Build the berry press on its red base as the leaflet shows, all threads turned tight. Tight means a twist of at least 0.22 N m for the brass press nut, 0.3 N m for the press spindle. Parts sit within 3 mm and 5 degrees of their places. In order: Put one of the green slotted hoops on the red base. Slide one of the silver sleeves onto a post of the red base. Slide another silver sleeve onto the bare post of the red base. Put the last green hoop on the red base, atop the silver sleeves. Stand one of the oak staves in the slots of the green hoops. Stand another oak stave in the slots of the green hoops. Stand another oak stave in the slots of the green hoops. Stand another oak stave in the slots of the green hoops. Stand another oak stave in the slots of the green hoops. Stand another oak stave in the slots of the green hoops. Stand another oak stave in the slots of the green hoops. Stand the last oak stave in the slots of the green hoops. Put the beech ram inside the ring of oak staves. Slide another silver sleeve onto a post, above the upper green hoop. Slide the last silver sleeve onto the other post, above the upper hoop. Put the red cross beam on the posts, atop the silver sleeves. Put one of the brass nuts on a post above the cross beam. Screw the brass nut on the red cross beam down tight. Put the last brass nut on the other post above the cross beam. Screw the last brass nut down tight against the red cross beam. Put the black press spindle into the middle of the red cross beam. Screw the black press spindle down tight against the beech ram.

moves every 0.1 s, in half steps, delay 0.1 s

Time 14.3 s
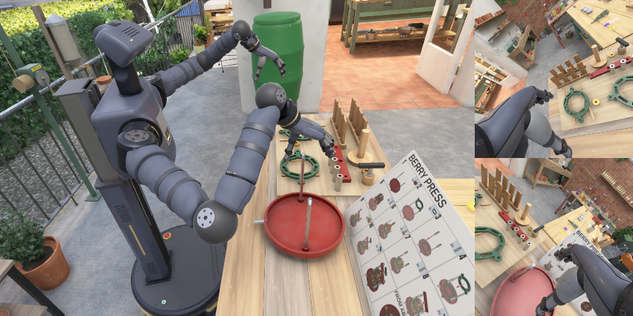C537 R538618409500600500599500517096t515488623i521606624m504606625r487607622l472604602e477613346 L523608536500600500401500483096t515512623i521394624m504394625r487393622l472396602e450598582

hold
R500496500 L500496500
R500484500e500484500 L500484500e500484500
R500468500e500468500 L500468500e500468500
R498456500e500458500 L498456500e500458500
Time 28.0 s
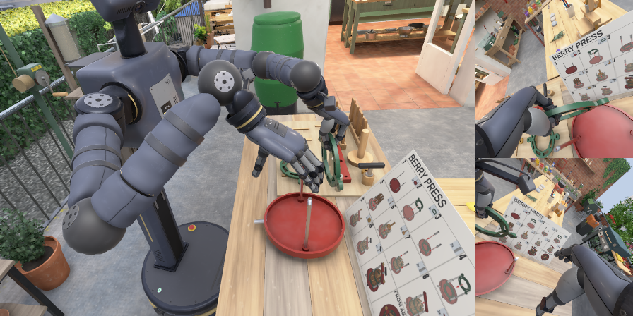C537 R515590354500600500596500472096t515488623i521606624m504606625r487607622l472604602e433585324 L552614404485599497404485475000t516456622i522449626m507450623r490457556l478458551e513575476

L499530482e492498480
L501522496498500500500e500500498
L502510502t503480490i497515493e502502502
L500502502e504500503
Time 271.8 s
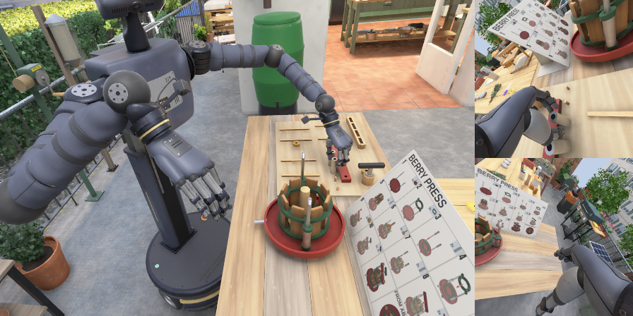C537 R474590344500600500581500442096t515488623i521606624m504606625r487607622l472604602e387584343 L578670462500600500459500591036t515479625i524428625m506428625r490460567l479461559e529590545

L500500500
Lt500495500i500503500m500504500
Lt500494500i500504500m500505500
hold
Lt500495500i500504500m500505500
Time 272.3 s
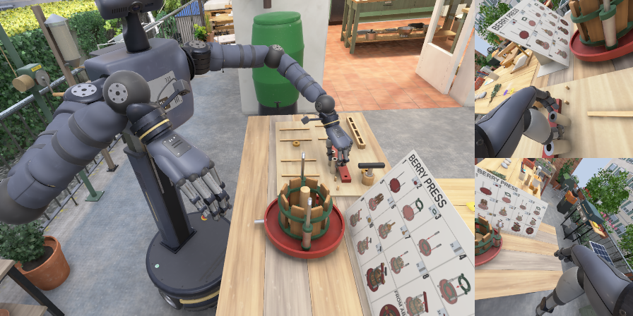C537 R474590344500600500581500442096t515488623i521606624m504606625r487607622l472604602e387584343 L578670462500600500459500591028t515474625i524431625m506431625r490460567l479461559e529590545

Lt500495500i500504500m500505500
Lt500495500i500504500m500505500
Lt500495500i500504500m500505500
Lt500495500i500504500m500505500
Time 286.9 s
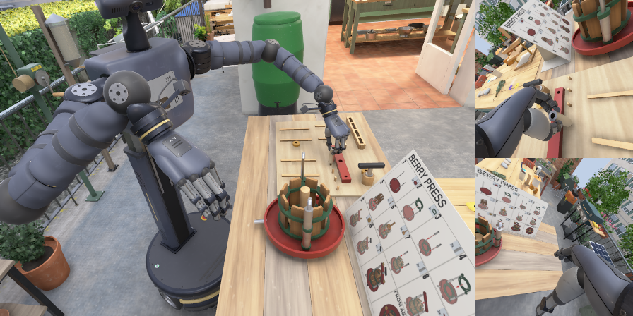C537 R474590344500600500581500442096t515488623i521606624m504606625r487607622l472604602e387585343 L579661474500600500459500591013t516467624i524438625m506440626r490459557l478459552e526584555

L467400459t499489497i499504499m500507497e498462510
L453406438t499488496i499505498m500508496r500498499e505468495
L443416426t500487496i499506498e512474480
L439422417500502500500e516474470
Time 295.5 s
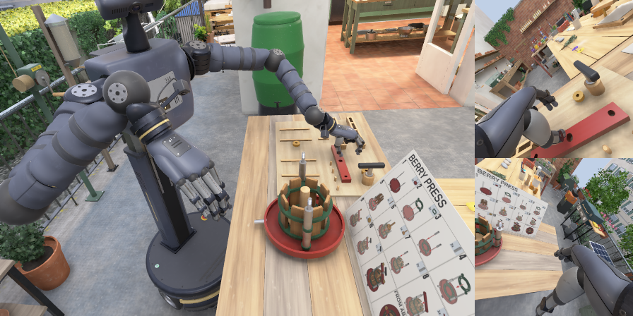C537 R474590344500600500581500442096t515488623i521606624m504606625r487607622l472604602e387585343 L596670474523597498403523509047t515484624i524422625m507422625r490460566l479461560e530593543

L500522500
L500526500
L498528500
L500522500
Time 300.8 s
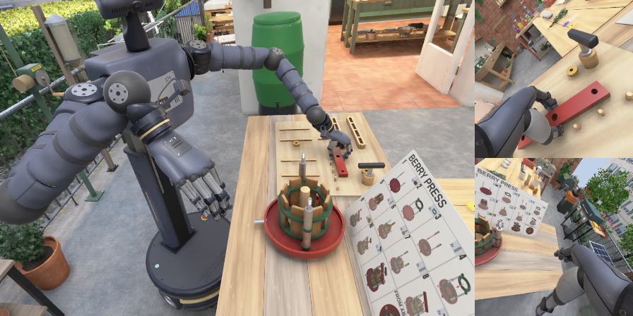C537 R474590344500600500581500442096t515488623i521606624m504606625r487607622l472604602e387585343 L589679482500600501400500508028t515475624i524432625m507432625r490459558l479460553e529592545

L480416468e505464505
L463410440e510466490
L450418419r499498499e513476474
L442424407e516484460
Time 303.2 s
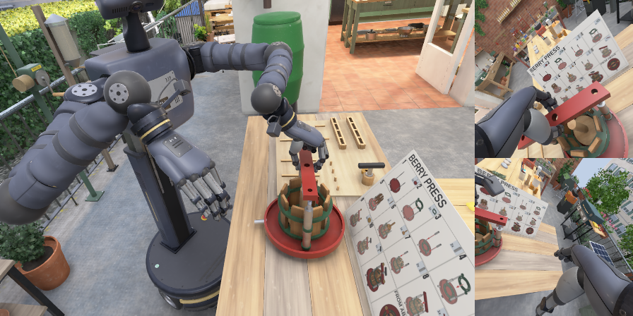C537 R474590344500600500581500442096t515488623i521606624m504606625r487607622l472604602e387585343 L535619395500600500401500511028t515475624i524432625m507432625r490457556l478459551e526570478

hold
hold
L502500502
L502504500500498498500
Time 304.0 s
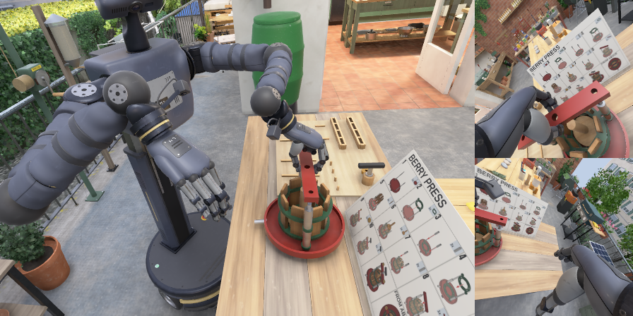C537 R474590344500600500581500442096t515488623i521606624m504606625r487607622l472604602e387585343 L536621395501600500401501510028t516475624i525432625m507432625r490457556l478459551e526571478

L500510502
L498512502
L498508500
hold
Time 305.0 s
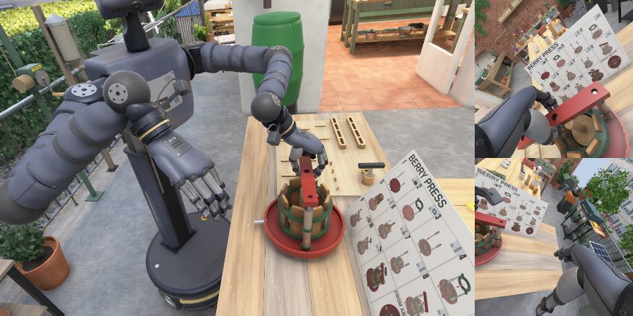C537 R474590344500600500581500442096t515488623i521606624m504606625r487607622l472604602e387585343 L536626395501600500401501510028t516475624i525432625m507432625r490457556l478459551e526574478

L500514500
L498508502
L498500502500500498500
hold
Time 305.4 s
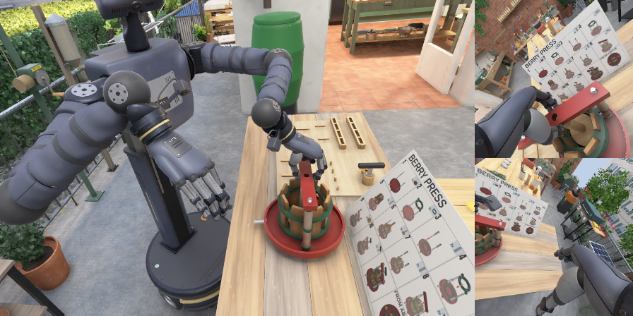C537 R474590344500600500581500442096t515488623i521606624m504606625r487607622l472604602e387585343 L536629395502600500401501510028t516475624i525432625m507432625r490457556l478459551e526575477

L500496500
hold
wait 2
L498504502
L498510502
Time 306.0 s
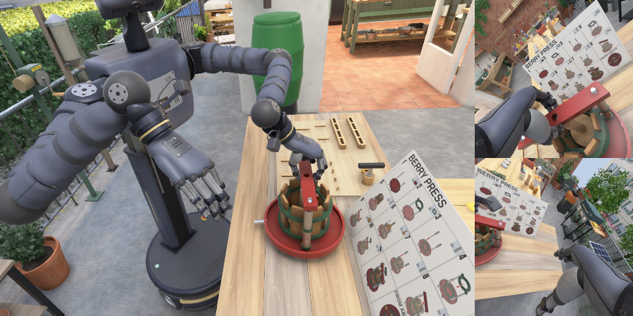C537 R474590344500600500581500442096t515488623i521606624m504606625r487607622l472604602e387585343 L536629395502600500401502510028t516475624i525432625m507432625r490457556l478459551e526576477

L500512500
L500512500t503475492i497514496m499513495
Lt501491498i499505499m500505499
L498502502t500501500i500499500m500499500
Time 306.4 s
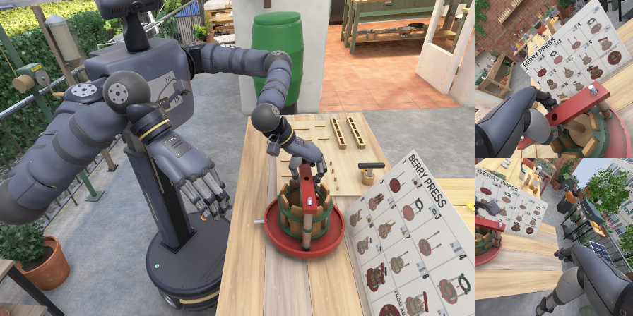C537 R474590344500600500581500442096t515488623i521606624m504606625r487607622l472604602e387585343 L536631395502600500401502510029t515475624i524432626m507432626r490457556l478459551e525577477

Lt500502500i501498500m500498500
Lt500503500i500497500m500497500
Lt500503500i500496500m500496500
Lt500508500i500492500m500492500r500502504l500500503
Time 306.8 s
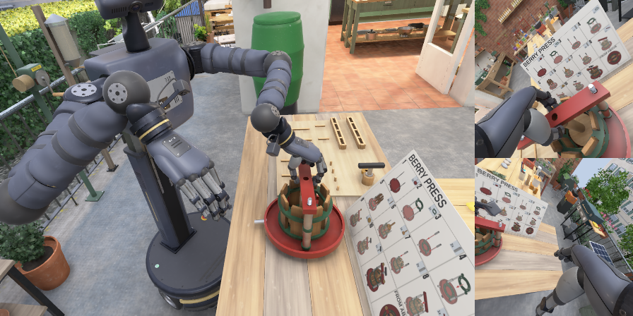C537 R474590344500600500581500442096t515488623i521606624m504606625r487607622l472604602e387585343 L536632395502600500401502510035t515479624i524429626m507428626r490457556l478459551e525577477

Lt500506500i500494500m500494500r500501504l500501503
Lt500504500r500502507l501502506
Li499499500r500500504l500501504
Lt500499500r500500504l500500503
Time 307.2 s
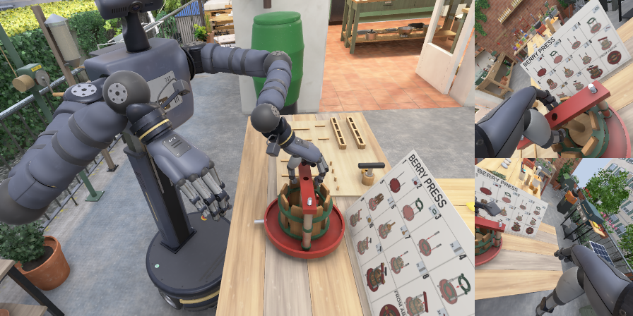C537 R474590344500600500581500442096t515488623i521606624m504606625r487607622l472604602e387585343 L535632395502600500401502510047t515484624i524423626m507423626r490459562l478460556e525577477

Lr500500502l500500502
Lr500500502
hold
Lr500500502l501500501
L500498500r500501501
L500486500r500501501e500484498
L502470502
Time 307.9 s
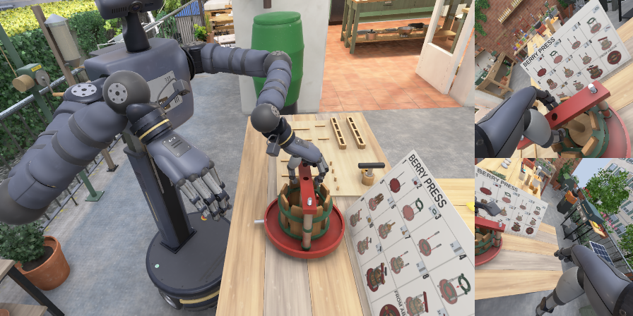C537 R474590344500600500581500442096t515488623i521606624m504606625r487607622l472604602e387585343 L536631395502600501401502510046t515483624i523423626m507423626r490459566l479460559e525576477

L507444505
L517432516
L545462539500504502500
L575506565502506502500l500501501e533502574
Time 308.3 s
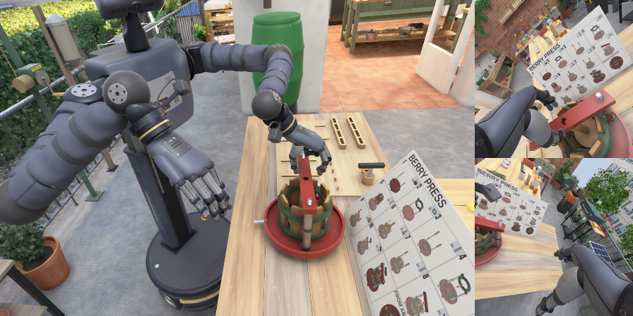C537 R473590344500600500581500442096t515488623i521606624m504606625r487607622l472604602e387585343 L538620398502600500401502510046t515483624i523423626m507423626r490460566l479460559e528571482

L591536577500508500500e534510590
L591548577500508500500
L587552576500510502500
L586550574500510502500
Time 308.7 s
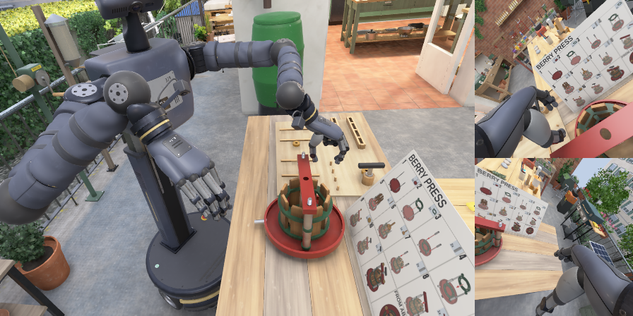C537 R474590344500600500581500442096t515488623i521606624m504606625r487607622l472604602e387585343 L557628414501600501401501516046t515483624i523423626m507423626r490460566l478461560e534575501

L587550576500510500500e510520575
L587550576500510500500e505520568
L587552576500510500500e502520562
L588552574498510500500e500520553
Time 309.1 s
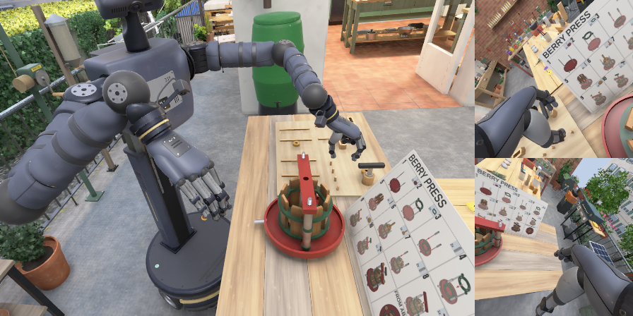C537 R474590344500600500581500442096t515488623i521606624m504606625r487607622l472604602e387585343 L576639430500600501403500524046t515483624i523423626m507423626r490460566l478461560e536580516

L588550574498510500500
L588550574500510500500
L585552576500508500500
L582554571498508500500
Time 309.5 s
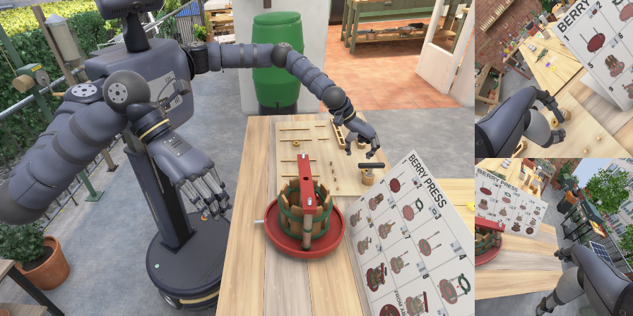C537 R474590344500600500581500442096t515488623i521606624m504606625r487607622l472604602e387585343 L595650446500600501405499531046t515483624i523423626m507423626r490460566l478461560e535585524

L567568556e497528493
L546578537500502498500
L521574518
L505564505
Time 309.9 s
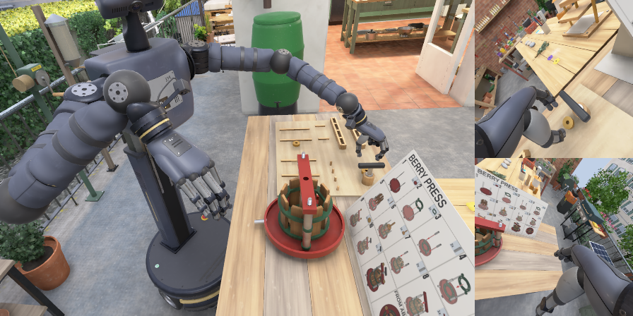C537 R474590344500600500581500442096t515488623i521606624m504606625r487607622l472604602e387585343 L608665457500600500406499534046t515483624i523423626m507423626r490460566l478461560e534592521

L500544498
L500526500500500500500
L498510500
hold
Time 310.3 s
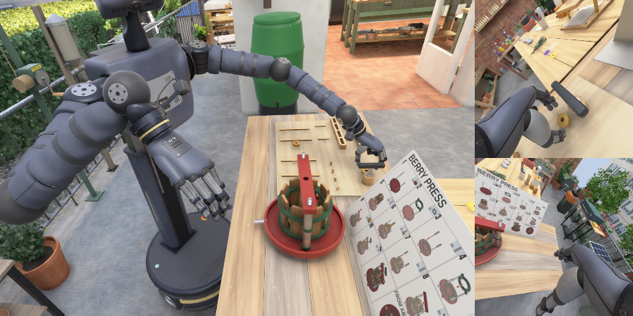C537 R474590344500600500581500442096t515488623i521606624m504606625r487607622l472604602e387585343 L609674457500600500406500535046t515483624i523423626m507423626r490460566l478461560e533596519

L500500500
hold
hold
L500508500
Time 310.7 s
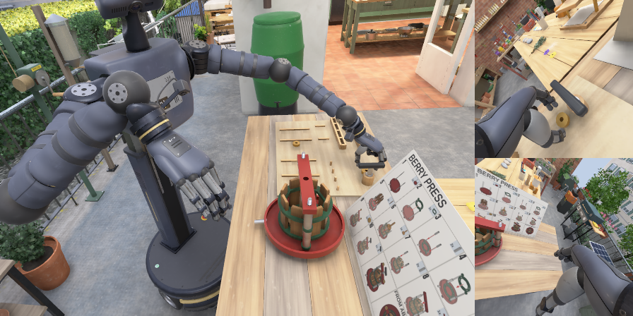C537 R474590344500600500581500442096t515488623i521606624m504606625r487607622l472604602e387585343 L609674457500600500406500535046t515483624i523423626m507423626r490460566l478461560e533596519

L500518500
L500528500
L500532500
L500528500
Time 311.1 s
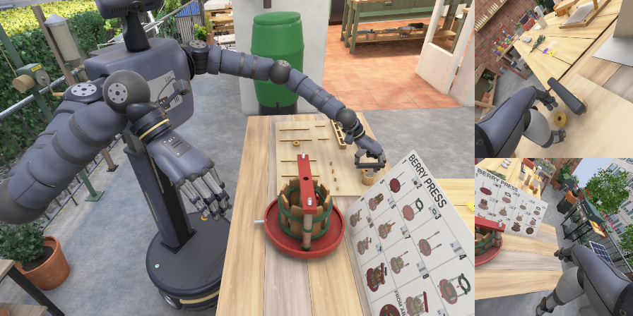C537 R474590344500600500581500442096t515488623i521606624m504606625r487607622l472604602e387585343 L609678457500600500406500535046t515483624i523423626m507423626r490460566l478461560e532599516

L500516500
L500506500
Lm499500500
hold
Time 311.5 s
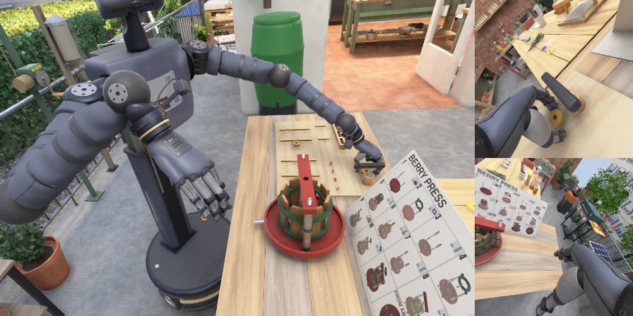C537 R474590344500600500581500442096t515488623i521606624m504606625r487607622l472604602e387585343 L609681457500600500406500535046t515483624i523423626m507423626r490460566l478461560e532601515

Lt500496500i500505500m499505500
Lt500495500
Li500506500m500506500
Lt500496500i500506500m500506500
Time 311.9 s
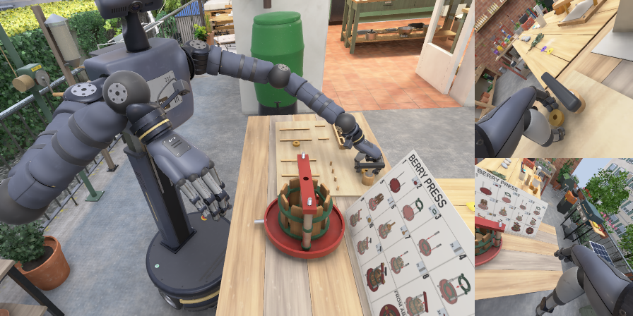C537 R474590344500600500581500442096t515488623i521606624m504606625r487607622l472604602e387585343 L609681457500600500406500535037t515479624i524427626m506427626r490460566l478461560e532600515

Lt500496500i500506500m500506500
L498502500i500506500m500506500
Lt499496500i500507500m500506500
Lt500499500i500507500m500501500
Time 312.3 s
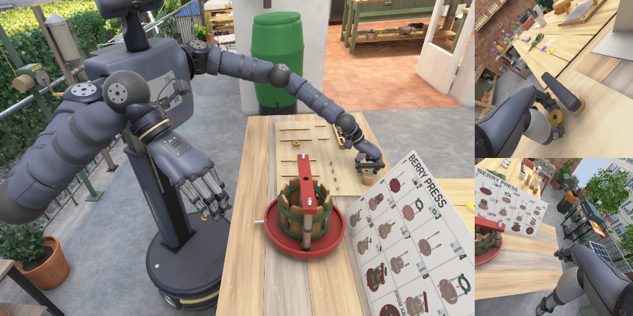C537 R473590344500600500581500442096t515488623i521606624m504606625r487607622l472604602e387585343 L609681457500600500406500534029t515477625i524432626m506433626r490460566l478461560e532600515

Lt499500500i500505500
Lt500493499i500503499m500503499l501499499
Lt501487497i499505498m500506498r500500497l501499498
Lt502483496i499507497m500508497l501500497
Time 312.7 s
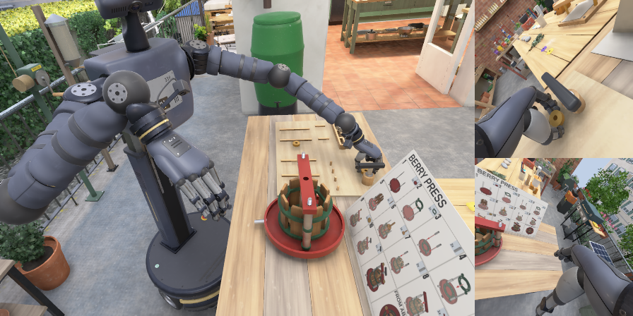C537 R473590344500600500581500442096t515488623i521606624m504606625r487607622l472604602e387585343 L609681457500600500406500534027t515476625i524434626m506434626r490460565l479461559e532600515

Lr500500497l501500497
Lt502484496i499509498m500509497r500500497
Lr500500497l501500498
Ll500500498
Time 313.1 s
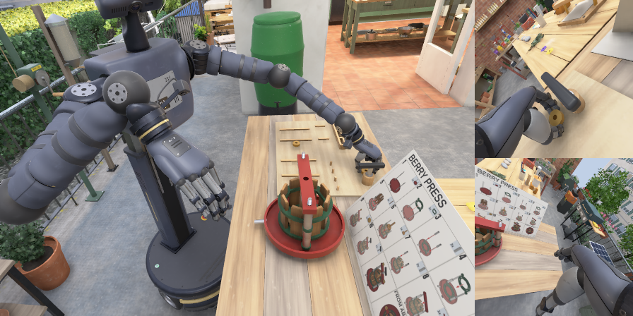C537 R473590344500600500581500442096t515488623i521606624m504606625r487607622l472604602e387585343 L609681457500600500406500534026t515475624i524435626m506435626r490460562l479461556e532600515

Lr500500497l500500498
L500500500
L500488500r500499497l500499498
L500470500
L502436500t501489498i498506498m500506498r500499498l500499498
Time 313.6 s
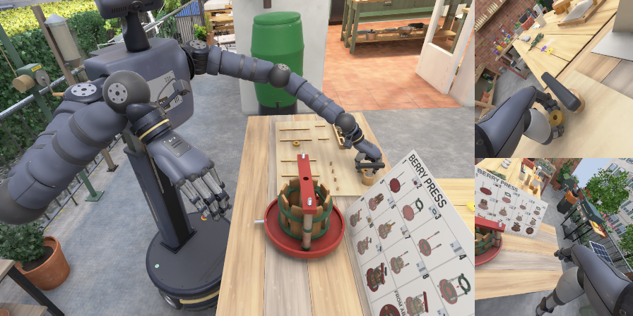C537 R474590344500600500581500442096t515488623i521606624m504606625r487607622l472604602e387585343 L609680457500600500406500535025t515475624i524435626m506435626r490460558l479460553e532599517

L498408498e514446531
L489390486t501487497m500507498r500499499l500499499
L473388470t502485496i499507498m500507497l500499499
L450408443t502483496i499508498m499508497r499499499
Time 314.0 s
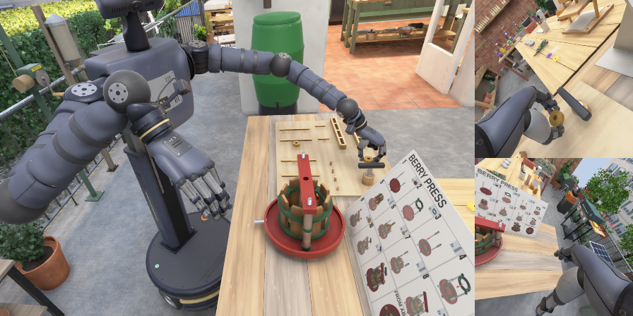C537 R474590344500600500581500442096t515488623i521606624m504606625r487607622l472604602e387585343 L607660455500600500406500534026t515476625i524435626m506435626r490459557l478459551e534587523

L430434421r499499499
L420450407r500498499e504474468
L420454407m500508497e504474456
L420454407e502478449
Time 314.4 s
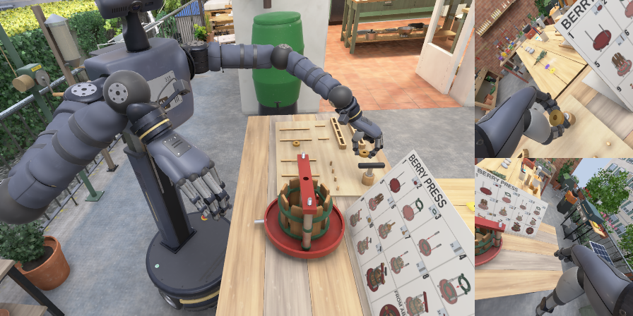C537 R474590344500600500581500442096t515488623i521606624m504606625r487607622l472604602e387585343 L592646438500600500406500534026t516475624i524435626m506435626r490457556l478458551e535582518

L418454407e499480441
L418454407500502500500e497482432
L420454407e493478431
L420456409e488478424
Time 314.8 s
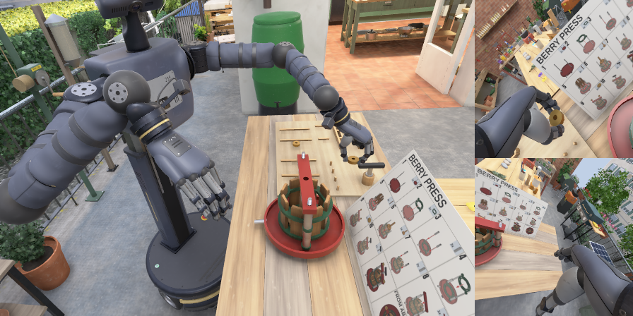C537 R474590344500600500581500442096t515488623i521606624m504606625r487607622l472604602e387585343 L574636418500600500406500535026t516475624i524435626m506435626r490457556l478458551e535577504

L420454409e485480420
L420454407e476478414
L418456409500502502500e470480411
L418454409e464478414
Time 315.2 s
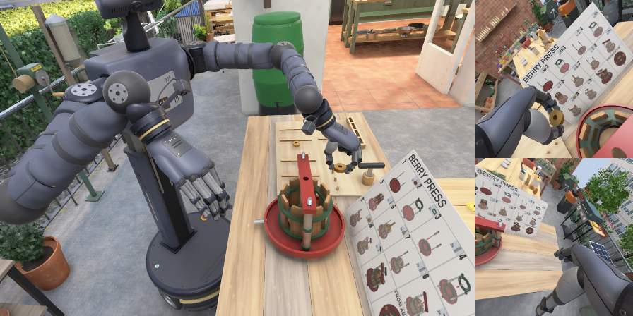C537 R474590344500600500581500442096t515488623i521606624m504606625r487607622l472604602e387585343 L557627398500600500406500535026t516475624i524435626m506435626r490457556l478458551e530573486

L422454410e456478412
L425458414e450482413
L432464422e447482425
L447484439
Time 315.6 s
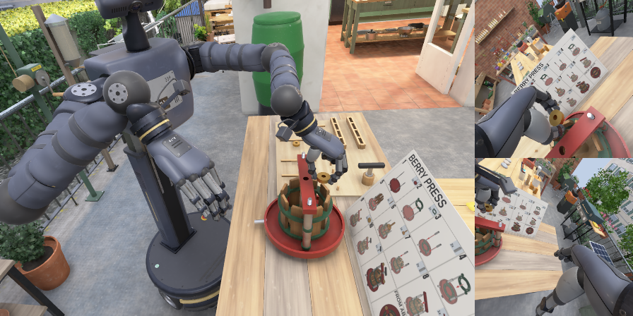C537 R474590344500600500581500442096t515488623i521606624m504606625r487607622l472604602e387585343 L540617379499600500407499536026t516475624i524435626m506435626r490457556l478458551e519568468

L461504458
L480516478
L495520493
L502514502
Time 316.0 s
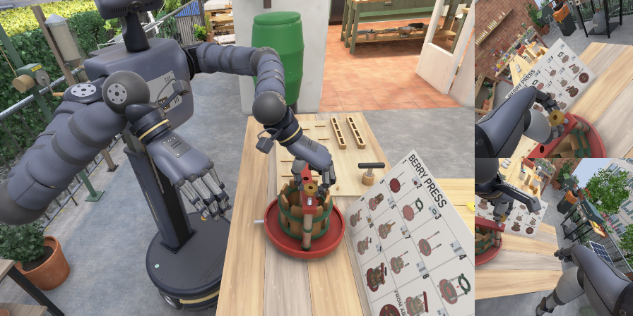C537 R473590344500600500581500442096t515488623i521606624m504606625r487607622l472604602e387585343 L533618371499600500407499536026t516475624i524435626m506435626r490457556l478458551e514570461

L500504502
hold
Lt500484496
hold
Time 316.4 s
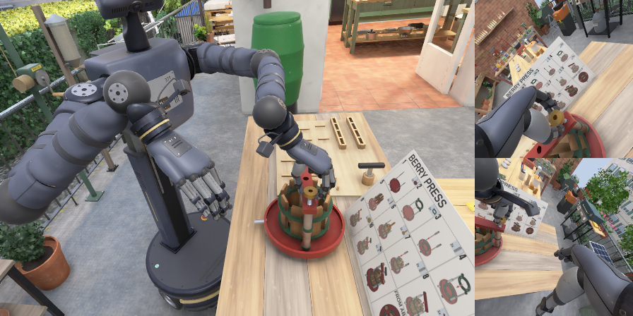C537 R474590344500600500581500442096t515488623i521606624m504606625r487607622l472604602e387585343 L533620371499600500407499536026t516475624i524435626m506435626r490457556l478458551e514570462

hold
L500502500
L500504500
L500504500
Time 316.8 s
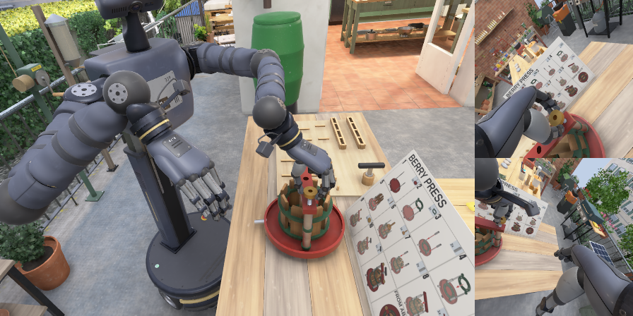C537 R474590344500600500581500442096t515488623i521606624m504606625r487607622l472604602e387585343 L533620371499600500407499536025t515475624i524435626m506435626r490457556l478458551e514571461

L500504500
L500506500
L500508500
L500512500
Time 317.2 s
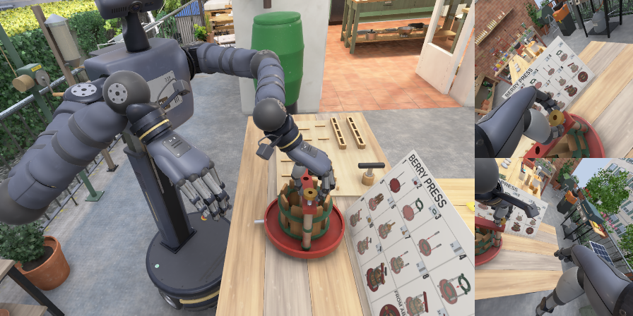C537 R474590344500600500581500442096t515488623i521606624m504606625r487607622l472604602e387585343 L533621371499600500407499536025t515475624i524435626m506435626r490457556l478458551e514571461

L498516502
L498512502
hold
hold
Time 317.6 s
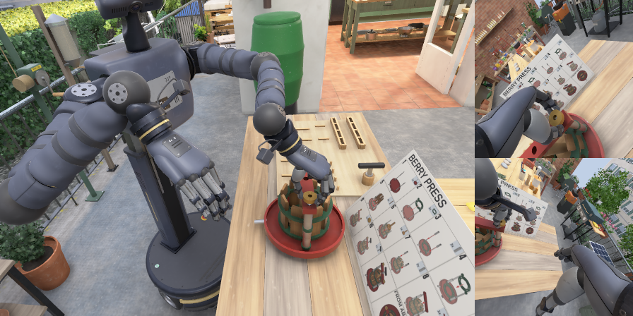C537 R474590344500600500581500442096t515488623i521606624m504606625r487607622l472604602e387585343 L533624371499600500407499536025t515475624i524435626m506435626r490457556l478458551e514573461

L500498500
hold
hold
L500502500
